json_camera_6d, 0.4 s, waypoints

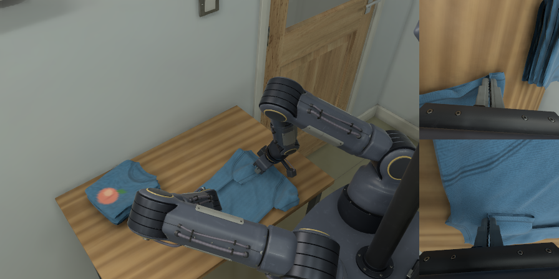R 182 112 1437, -29 47 83, -71 48 -51, 3. L -93 257 1299, -40 33 86, -58 -81 4, 2. Base. Camera 1105, -2 -72 -69
{"right": {"position": [0.182, 0.112, 1.437], "rotation": [0.641, 0.742, -0.196, -0.711, 0.479, -0.514], "gripper": 0.003}, "left": {"position": [-0.093, 0.257, 1.299], "rotation": [-0.710, 0.481, -0.514, -0.582, -0.812, 0.044], "gripper": 0.002}, "base": [0.000, 0.000, 0.000]}

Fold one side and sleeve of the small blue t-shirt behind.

{"right": {"position": [0.183, 0.113, 1.439], "rotation": [0.641, 0.742, -0.196, -0.712, 0.479, -0.514], "gripper": 0.031}, "left": {"position": [-0.093, 0.257, 1.298], "rotation": [-0.709, 0.481, -0.515, -0.582, -0.812, 0.043], "gripper": 0.026}, "base": [0.000, 0.000, 0.000]}
